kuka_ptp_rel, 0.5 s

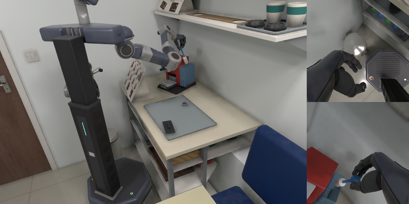R joints 45 68 -62 86 22 -74 46, 661 -318 364, 32 -11 -94, 88 -33 33, 16, tips 14 26 127, 23 57 125, 6 58 124, -9 40 59, -21 40 53. L joints 6 -18 19 115 12 -102 13, 222 244 69, -51 -44 -74, -64 -38 67, 34, tips 15 -22 124, 24 -71 125, 7 -71 125, -10 -40 66, -22 -39 59. Torso joints 694. Base. Camera -915 -952 827, 75 45 -48, 46 -88 -9

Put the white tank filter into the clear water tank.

R: PTP_REL {A1 -0.19, A2 -1.55, A3 -0.73, A4 -1.29, A5 -1.73, A6 2.14, A7 0.36}
R: GRIP(1.0)
L: PTP_REL {A1 -0.02, A2 0.06, A3 -0.01, A4 -0.04, A5 -0.03, A6 -0.03, A7 0.02}
L: GRIP(33.8)
